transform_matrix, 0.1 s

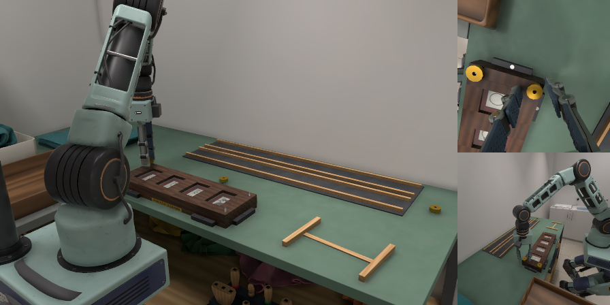R 442 334 65, 0 1 -100, 84 54 1, 44. Base. Camera -336 -601 512, 73 58 -35, 61 -79 -3
matrix: -0.538 0.843 0.003 0.442 0.843 0.538 0.009 0.334 0.006 0.008 -1.000 0.065; gripper: 0.044
base: 0.000 0.000 0.000

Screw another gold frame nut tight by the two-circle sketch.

matrix: -0.486 0.874 0.004 0.443 0.874 0.486 0.009 0.332 0.006 0.008 -1.000 0.065; gripper: 0.021
